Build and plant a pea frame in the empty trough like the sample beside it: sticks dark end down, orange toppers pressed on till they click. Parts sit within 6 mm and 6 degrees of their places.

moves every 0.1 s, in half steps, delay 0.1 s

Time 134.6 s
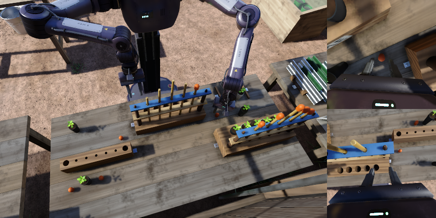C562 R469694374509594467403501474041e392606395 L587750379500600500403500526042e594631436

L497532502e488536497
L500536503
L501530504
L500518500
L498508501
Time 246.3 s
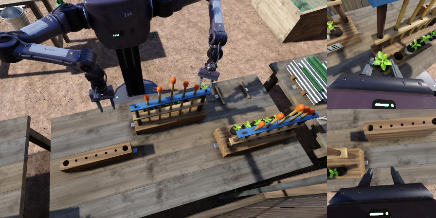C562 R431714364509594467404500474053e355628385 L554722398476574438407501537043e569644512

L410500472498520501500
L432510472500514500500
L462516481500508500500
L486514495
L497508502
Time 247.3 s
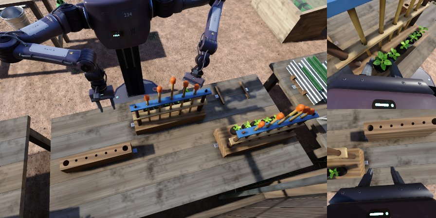C562 R431714364509594467404500474053e354628385 L536725392467574441413500550043e574644500

L498498501
L500498500
hold
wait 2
L497512502
L497528502
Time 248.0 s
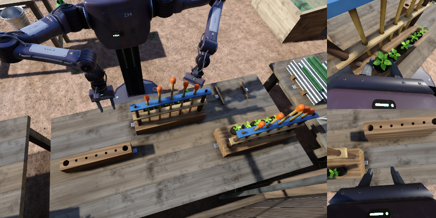C562 R431714364509594467404500474053e354628385 L536725391467574441413500550043e574644500

L497544502
L500550503
L500546503
L498534501500500500500
L498516501
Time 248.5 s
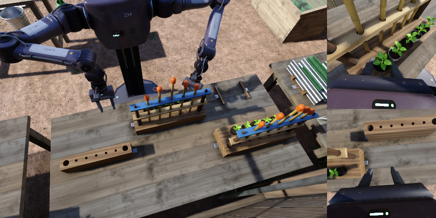C562 R431714364509594467404500474053e354628385 L536738391467574442413500550043e576645493

L497504502
hold
hold
L500500503500500500509
hold
hold
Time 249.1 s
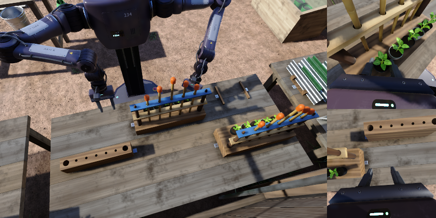C562 R431714364509594467404500474053e354628385 L536739391466574441413500550043e576645493

hold
hold
hold
hold
hold
L502478509
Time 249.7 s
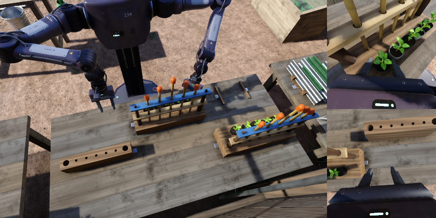C562 R431714364509594467404500474053e354628385 L536739392466574441413500550052e576645493

L509458518
L514438527
L518428536500500500508e474500571
L533438553
L550454568
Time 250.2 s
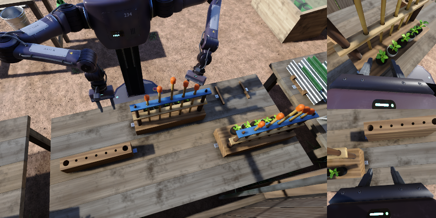C562 R431714364509594467404500474053e354628385 L541724400467574441413500550053e569644511

L567478582
L576494591e451494571
L575502586e459494555
L567502577e469490539
L547500557
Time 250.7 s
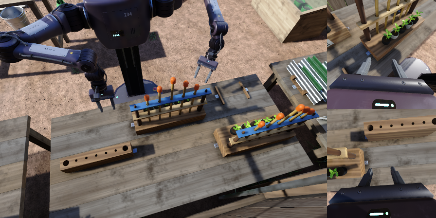C562 R431714364509594467404500474053e354628385 L561722423467574441413500550060e556641529

L527498535
L512498516
hold
L497498500
hold
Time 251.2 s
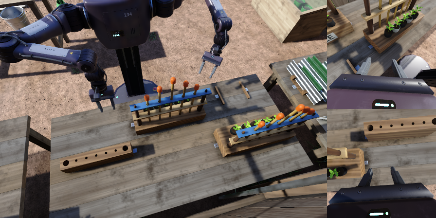C562 R431714364509594467404500474053e354628385 L565722428466574441413500550060e555640531

hold
hold
hold
hold
hold
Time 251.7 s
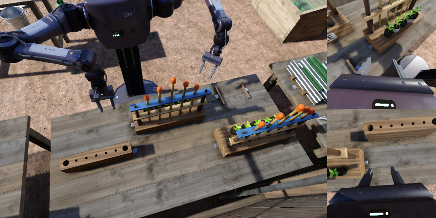C562 R431714364509594467404500474053e355628385 L565722428466574441413500550060e555640531

hold
hold
hold
hold
hold
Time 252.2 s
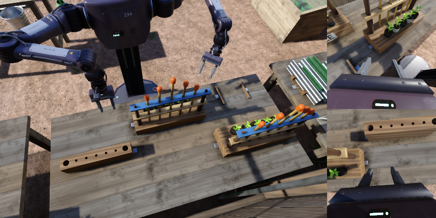C562 R431714364509594467404500474053e355628385 L565722428466574441413500550060e555640531

done
